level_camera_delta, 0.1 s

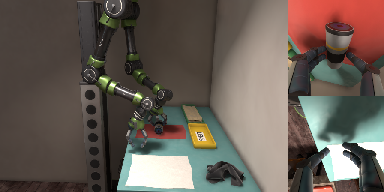R -39 636 1211, 5 99 -16, 100 -5 -5, 33, tips 0 -26 146, 12 25 146, -12 24 147. L 93 640 1505, 17 93 31, -99 16 6, 51, tips 0 35 146, 12 -33 146, -12 -33 147. Base. Camera 1491, 0 28 96, 100 1 0

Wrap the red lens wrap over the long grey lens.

R498495520503500500501t500500500i500501500m500501500 L500478501495500496487t500494498i500505499m500505499 B500500500
